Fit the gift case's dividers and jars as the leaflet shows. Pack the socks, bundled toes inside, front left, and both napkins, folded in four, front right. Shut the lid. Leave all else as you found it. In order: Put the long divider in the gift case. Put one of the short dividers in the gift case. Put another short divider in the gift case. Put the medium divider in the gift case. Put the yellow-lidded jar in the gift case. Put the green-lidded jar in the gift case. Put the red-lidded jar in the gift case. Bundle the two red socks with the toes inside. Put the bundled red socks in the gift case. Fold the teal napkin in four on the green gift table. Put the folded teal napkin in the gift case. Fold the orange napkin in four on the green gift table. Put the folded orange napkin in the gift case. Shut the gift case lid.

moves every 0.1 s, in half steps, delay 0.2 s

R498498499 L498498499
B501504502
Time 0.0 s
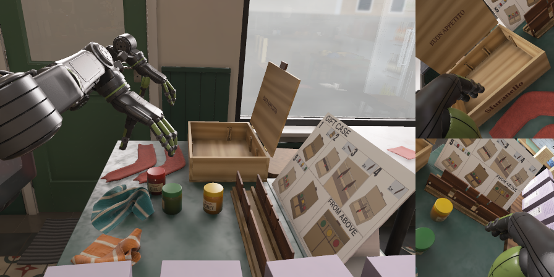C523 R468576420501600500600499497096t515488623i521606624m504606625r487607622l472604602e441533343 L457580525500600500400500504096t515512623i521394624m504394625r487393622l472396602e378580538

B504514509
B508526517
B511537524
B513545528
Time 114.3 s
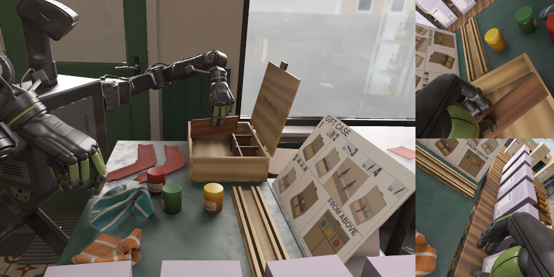C523 R448574368500600500600500496029t515525624i524569625m506569625r490540566l478539559e372559322 L512594519499600509479491597000t518459624i525444625m504446625r490457556l478458551e452568576

L497508522502512501500t503465480i495520490
L499504509
hold
hold
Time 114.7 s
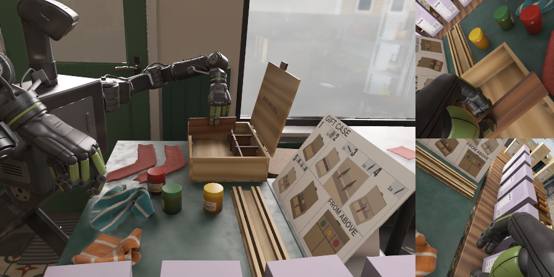C523 R448574369500600500600500496029t515525624i524569625m506569625r490540566l478539559e373559322 L511597528500600508491491599000t519459624i525444625m507446625r490457556l478458551e448568578

Lt501466481i498522490m498515491
hold
L499498497
L501498496
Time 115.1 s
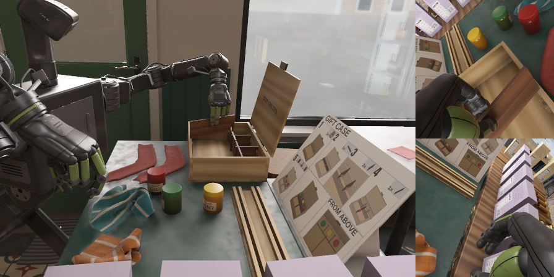C523 R448574368500600500600500496029t515525624i524569625m506569625r490540566l478539559e373559322 L511598528499600509493491599000t519459623i522443625m507447624r490457556l478458551e448568578

L501498496
Lt500466481i495520490
hold
hold
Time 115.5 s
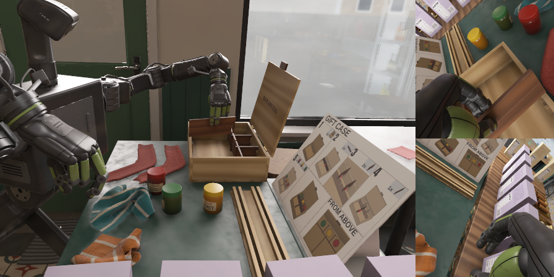C523 R448574369500600500600500496029t515525624i524569625m506569625r490540566l478539559e373559322 L511598528499600509493491599000t519459624i524444625m506447625r490457556l478458551e449568578

L501498498498502499500t499465481i493518492
hold
L503500499496506499500
L504500501494508498500
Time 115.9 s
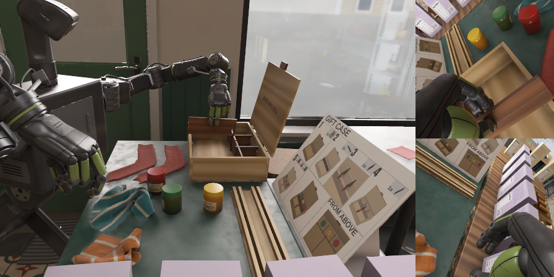C523 R448574369500600500600500496029t515525624i524569625m506569625r490540566l478539559e373559322 L511598528500600508493492599000t518460624i527445625m507445625r490457556l478458551e449568578

L506500502492508497500
L506500499491510499500
L507500500491510499500
L507500500491510499500
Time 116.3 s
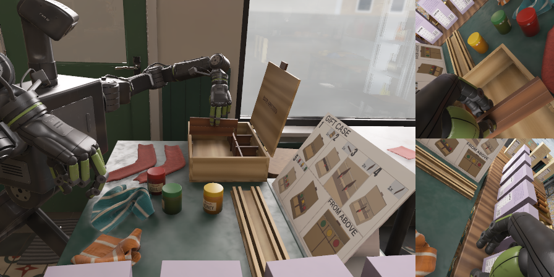C523 R448574369500600500600500496029t515525624i524569625m506569625r490540566l478539559e373559322 L512598528501600505497495600000t517460624i526445625m507445625r490457556l478458551e449568578

L504500501492510497500
L503500499492508497500
L503500499494506498500
L503498499497504501500t501465480i493518491
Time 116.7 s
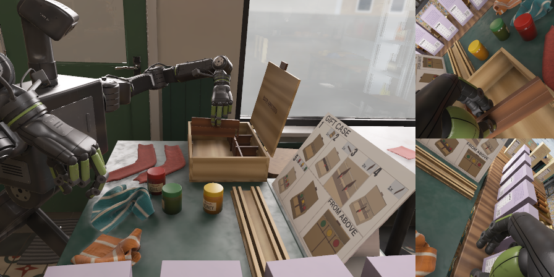C523 R448574369500600500600500496029t515525624i524569625m506569625r490540566l478539559e373559322 L514599528503600497506503600000t517460624i526445625m507445625r490457556l478458551e450569577

hold
hold
L498498499i491515492m498519489
hold
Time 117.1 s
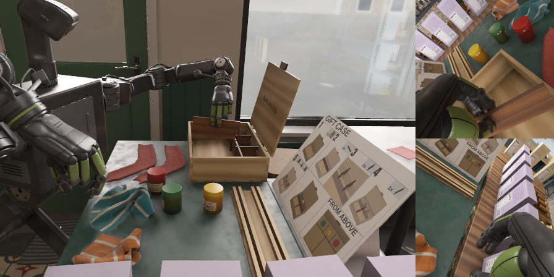C523 R448574369500600500600500496029t515525624i524569625m506569625r490540566l478539559e373559322 L514599528503600494509506599000t516460624i529448624m507444626r490457556l478458551e451569577

hold
hold
Lt503471485i492512493m499515491
L501498498500498500500t502475489i492511495m499513493
L501498498500494500500t502479491i494510495m498511494
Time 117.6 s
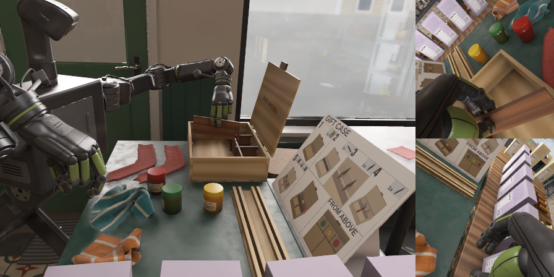C523 R448574369500600500600500496029t515525624i524569625m506569625r490540566l478539559e373559322 L514599528503600494509506599000t515460624i528448624m506444626r490457556l478458551e451569577

L498498499503492499500t503482493i497509496m496510495
L498498499503492499500t504484494i498509497
L499496497502492501500t504485495i498508497m499509496
L500496500503492502500t504485495i498508497
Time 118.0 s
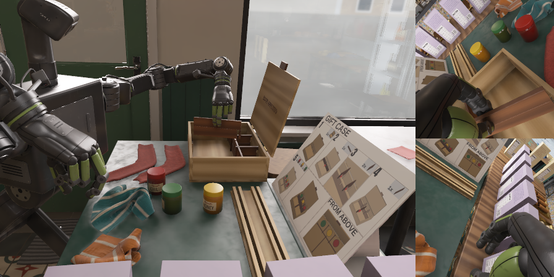C523 R448574369500600500600500496029t515525624i524569625m506569625r490540566l478539559e373559322 L514599528503600495505505600000t513460624i523446624m507444625r490457556l478458551e450569577

L500498500504490501500t504486495m499507497
L499498497503490499500i499507497
L499498497502494501500
L498498499502496501500t504487495
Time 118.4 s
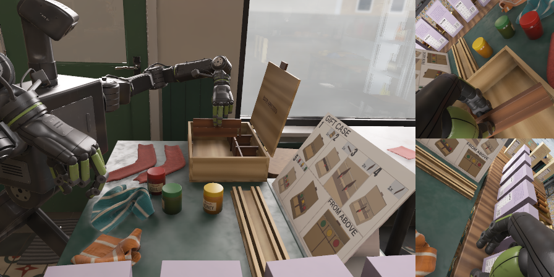C523 R448574369500600500600500496029t515525624i524569625m506569625r490540566l478539559e373559322 L514599528502600497499503600001t514461624i523445625m507444625r490457556l478458551e449569578

L500498500500496500500
hold
Lm500506497
hold
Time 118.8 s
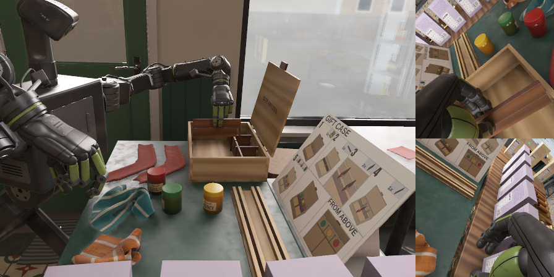C523 R448574369500600500600500496029t515525624i524569625m506569625r490540566l478539559e373559322 L514599528502600498495502600001t514461624i524445625m506444625r490457556l478458551e448569578

L499498497
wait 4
L498498499499498502500
L497498501498498503500
hold
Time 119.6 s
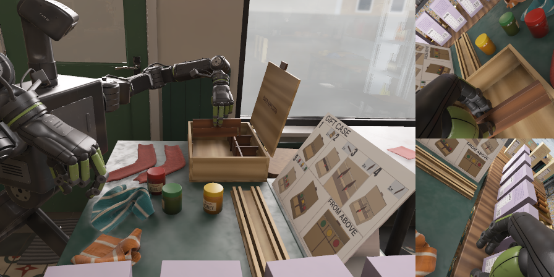C523 R448574369500600500600500496029t515525624i524569625m506569625r490540566l478539559e373559322 L514599528502600498494502600001t515461624i524445625m506445625r490457556l478458551e448569578

L498500499499500502500
L498500499499498502500
L498504499499498502500
L498506499
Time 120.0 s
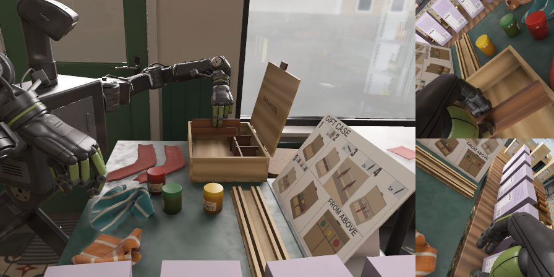C523 R448574369500600500600500496029t515525624i524569625m506569625r490540566l478539559e373559322 L514599528500600497493503600001t515461624i524445625m506445625r490457556l478458551e448569578

L500508500
L500508500
L498508499
L498506499
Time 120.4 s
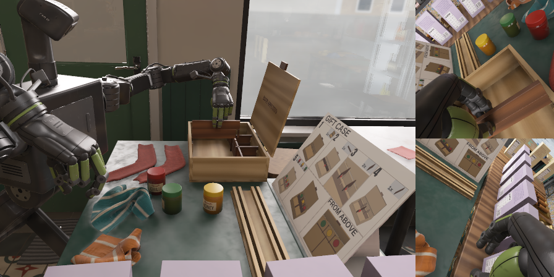C523 R448574369500600500600500496029t515525624i524569625m506569625r490540566l478539559e373559322 L514601528500600496492504600001t515461624i524445625m506445625r490457556l478458551e447569578

L501504498
hold
hold
L498498499
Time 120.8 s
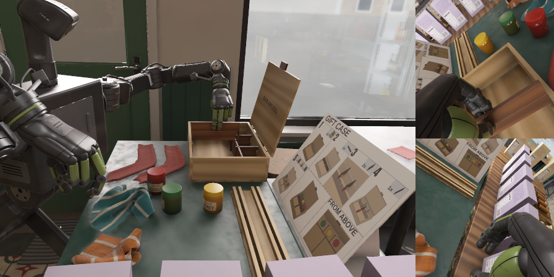C523 R448574369500600500600500496029t515525624i524569625m506569625r490540566l478539559e373559322 L514602528500600496492504600001t515461624i524445625m506445625r490457556l478458551e447569578

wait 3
L500500500
L500504500
L500506500
L498508499
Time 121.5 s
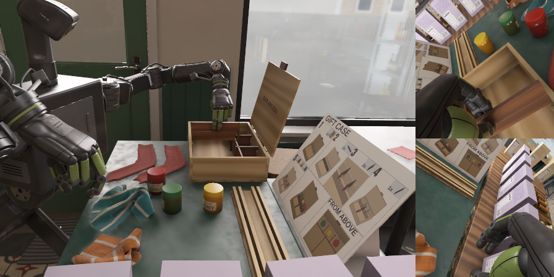C523 R448574369500600500600500496029t515525624i524569625m506569625r490540566l478539559e373559322 L513602528500600496492504600001t515461624i524445625m506445625r490457556l478458551e447569578

L498508499
L498508499
L501510498
L501510498
